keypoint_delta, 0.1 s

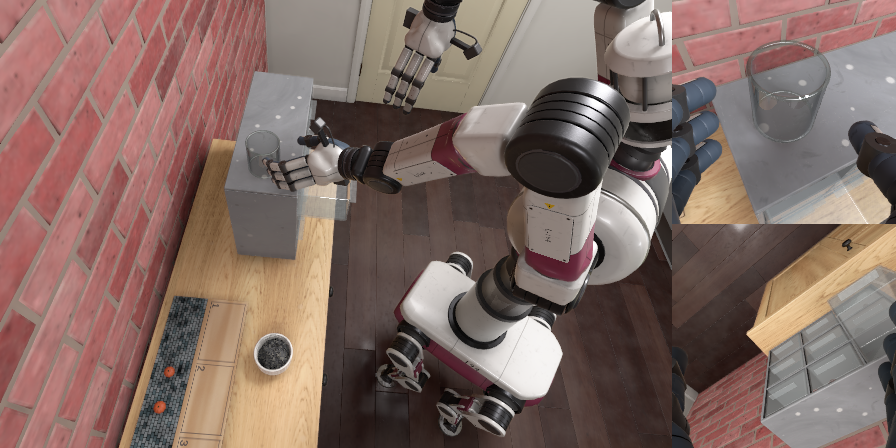R 216 539 702, 0 100 0, -59 0 -81, 126, tips 0 -75 145, 23 74 147, 0 74 147, -23 74 147. L -34 653 586, -75 46 47, 53 1 84, 86, tips 0 53 145, 23 -51 146, 0 -51 147, -23 -51 147. Camera 1040, 8 84 54, 100 -9 0

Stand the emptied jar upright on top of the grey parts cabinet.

R500500500 L515489492502500503497500496t500500500i500499500m500500500r500499500
